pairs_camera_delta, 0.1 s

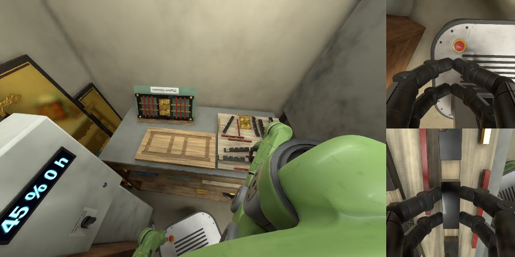R 348 176 724, 0 64 77, -7 77 -63, 16, tips 19 -15 146, 18 16 146, -18 16 146, -18 -16 146. L -194 654 759, 0 64 77, 92 -29 24, 0, tips 18 9 146, 18 -4 146, -18 -6 146, -18 7 146. Base. Head -22 50. Camera 1494, 0 -64 -77

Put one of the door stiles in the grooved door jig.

R: position x=-35 y=-24 z=+5 rotation rx=+1.0 ry=+0.7 rz=+0.1 grip=-15 thumb thumb_x=+0 thumb_y=+23 thumb_z=-11 index index_x=+0 index_y=-32 index_z=-17 middle middle_x=+0 middle_y=-32 middle_z=-17 ring ring_x=+0 ring_y=+31 ring_z=-16 | L: position x=+0 y=+0 z=+0 thumb thumb_x=+0 thumb_y=-3 thumb_z=-1 index index_x=+0 index_y=+4 index_z=-1 middle middle_x=+0 middle_y=+4 middle_z=-1 ring ring_x=+0 ring_y=-3 ring_z=-1 | base forward=+0 left=+0 turn_left=+0.0
